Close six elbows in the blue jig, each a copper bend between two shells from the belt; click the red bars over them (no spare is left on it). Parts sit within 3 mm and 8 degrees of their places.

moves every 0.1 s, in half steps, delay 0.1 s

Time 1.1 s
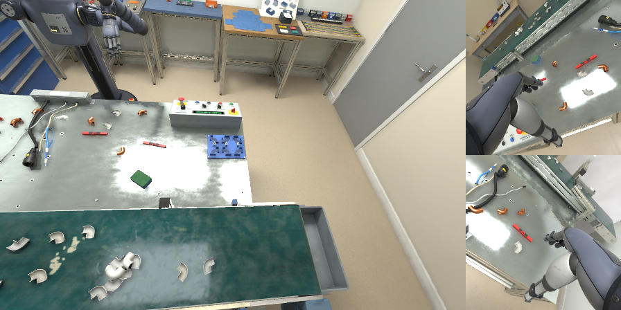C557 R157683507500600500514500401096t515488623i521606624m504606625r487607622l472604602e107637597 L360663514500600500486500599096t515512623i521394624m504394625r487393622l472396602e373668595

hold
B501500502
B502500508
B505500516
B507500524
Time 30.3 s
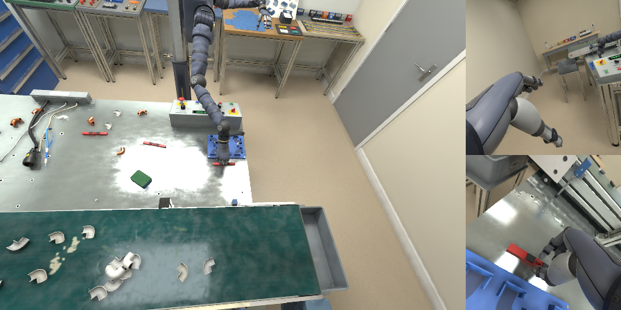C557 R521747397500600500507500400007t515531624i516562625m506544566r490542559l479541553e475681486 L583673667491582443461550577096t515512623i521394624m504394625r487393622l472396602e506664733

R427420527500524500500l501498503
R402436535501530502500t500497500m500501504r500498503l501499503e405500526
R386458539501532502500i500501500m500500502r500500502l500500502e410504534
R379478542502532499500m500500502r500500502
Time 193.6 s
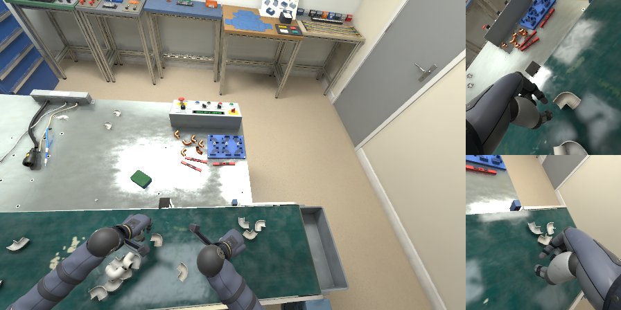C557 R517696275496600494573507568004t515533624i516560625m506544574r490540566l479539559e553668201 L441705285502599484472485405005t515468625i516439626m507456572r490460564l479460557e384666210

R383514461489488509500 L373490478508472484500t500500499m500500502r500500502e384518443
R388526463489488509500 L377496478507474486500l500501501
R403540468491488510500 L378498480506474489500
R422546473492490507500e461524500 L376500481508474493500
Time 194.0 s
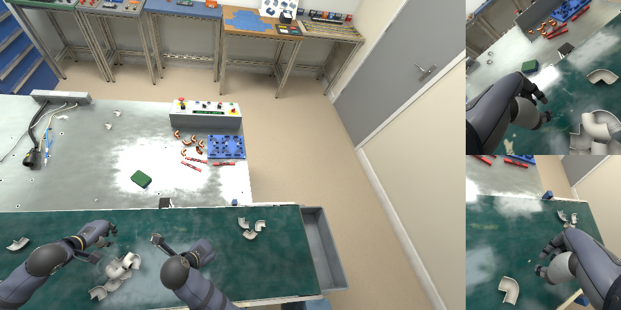C557 R491700266491599486566517574004t515533624i516560625m506544574r490540566l479539559e540673205 L413703280516599493491494401005t515467624i516439626m507456574r490460566l478460559e359671197

R448538482493492505500e477514501 L376500481507474495500l501500501
R470524490 L379500482507474497500
R488512496499498503500 L379500482507476501500
L379500484509476505500
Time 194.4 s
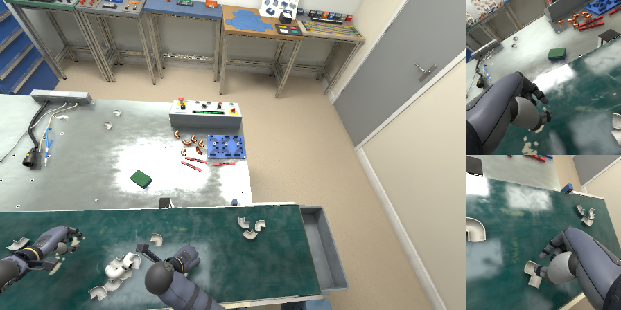C557 R481707262488598481561522576004t515533624i516560625m506544574r490540566l479539559e533677205 L386703276519598503511500401005t515467624i516439626m507456574r490460566l479461560e342671183

L380500486508476510500
L380502486508478514500e458476450
R500500500 L381506488509478516500e462474455
L383510489510478520500
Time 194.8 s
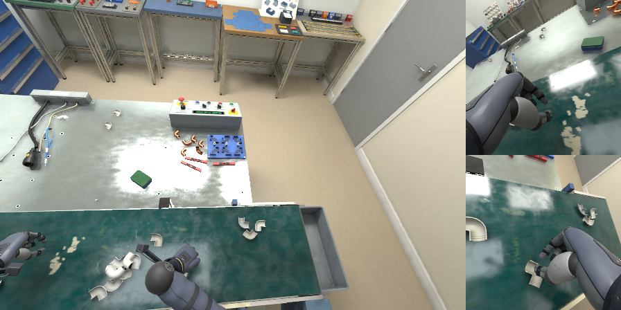C557 R481707262488597481561522576004t515533624i516560625m506544574r490540566l479539559e533677205 L358703273510599512528509404005t515467624i516439626m507456574r490460566l479461560e332667171

L397514490510482520500
L413518492509486518500
L438516495506490515500
L464512497504494509500
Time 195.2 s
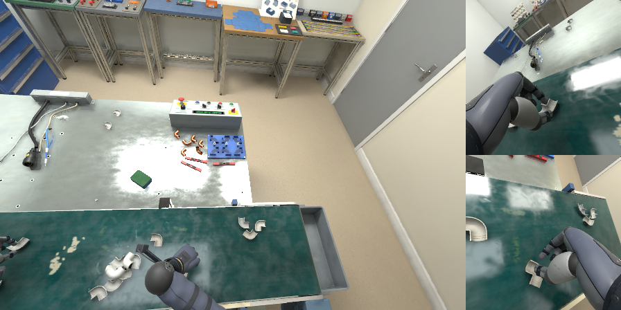C557 R481708262488597481561522576004t515533624i516560625m506544574r490540566l479539559e533677205 L336707272495598519538520410005t515467624i516439626m507456574r490460566l479461560e327664162

L484506498502496506500
hold
hold
hold
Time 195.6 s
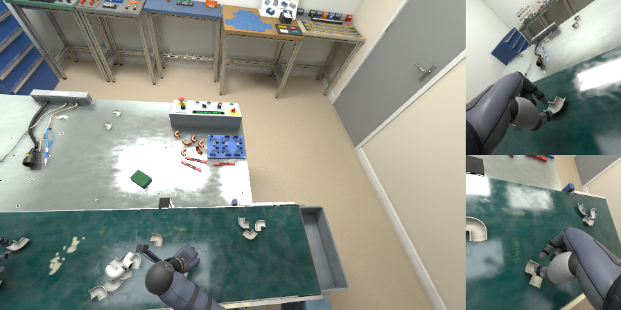C557 R481708262488597481561522576004t515533624i516560625m506544574r490540566l479539559e533677205 L333708271491597520540522411005t515467624i516439626m507456574r490460566l479461560e326664161

R500504500500502500500 L501504502
R502512499501504502500 L499510503500502500500
R502528499 L501526502
R500538500 L502540499
R499534498 L499536498
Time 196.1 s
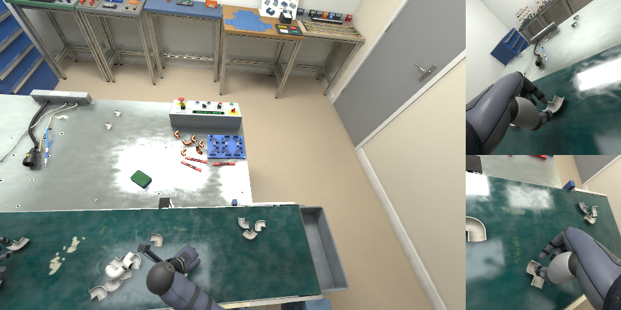C557 R481711262487597482562522575004t515533624i516560625m506544574r490540566l479539559e533679204 L333711272491598520539522411005t515467624i516439626m507456574r490460566l479461560e327666161

R499524498 L500524500
R500516500500500500500 L500514500
R500510500t500504500i500497500 L500510500t500497500i500505499
R500506500t500505500i500496500 L500506500t500496500i500506500
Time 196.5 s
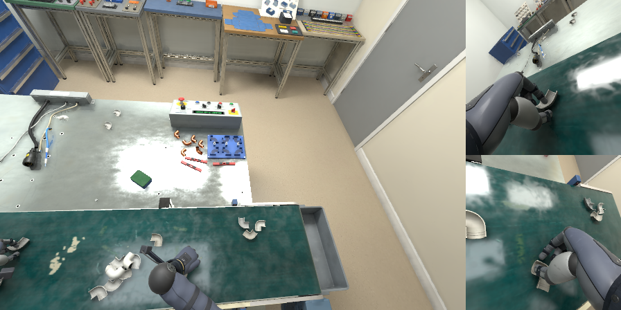C557 R481717262487597482562523575004t515533624i516560625m506544574r490540566l479539559e533681202 L333717272491598520539522411005t515467624i516439626m507456574r490460566l479461560e328668161

Rt500505500i500496500 Lt500496500i500505500
Rt500504500i500496500 L500502500t500496500i501505500
R500502500t500504500i500496500 Lt500496500i501506499
Rt500504500i501495500 Lt500496500
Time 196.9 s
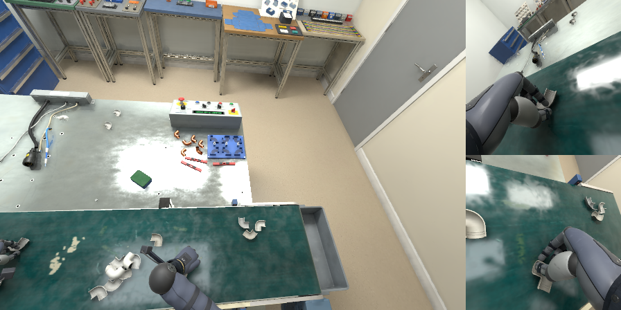C557 R481717262487597482562523575000t515539624i516556625m506544574r490540566l479539559e533681202 L333717272491597520539522411000t515463624i516445626m507456574r490460566l479461560e328668161

R500498500t500501499i500498499 L502498499t500499499i500502499
R503480501500494500500t501504498i501497498m500500498r500500498l500500499 L506476498500504500500t501497499i501504499m500500498r500500498l500500498
R505460507500484500500m500500497r500500497l500500497 L517452495500508500500m500500497r500500497
R516456519500462500500t501506499i501495499m500500497r500500497 L557448481500522500500t501496499i501504499m500500497r500500497l500500497
